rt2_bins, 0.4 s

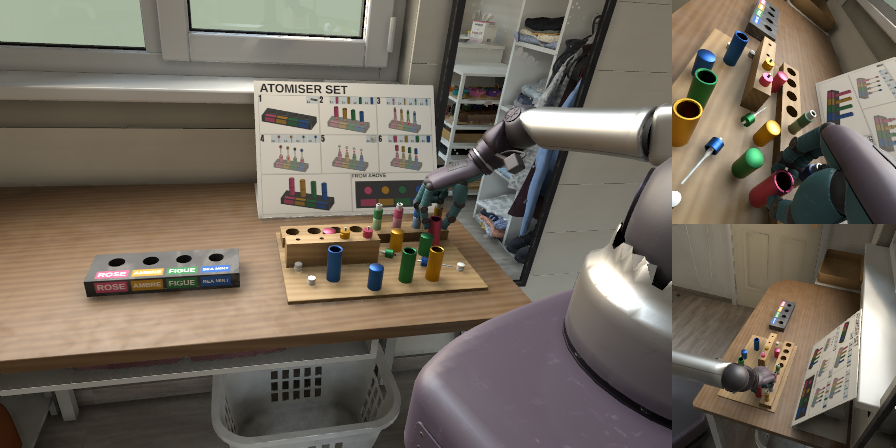R 568 -252 62, 3 4 -100, 57 82 5, 17, tips 15 31 124, 24 65 126, 6 62 125, -10 40 65, -21 39 59. Camera -31 339 479, 76 -45 -47, -48 -87 7

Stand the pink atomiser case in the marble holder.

0 128 129 147 128 128 128 252 128 127 129 128 126 128 128 128 129 128 128 126 129 129 127
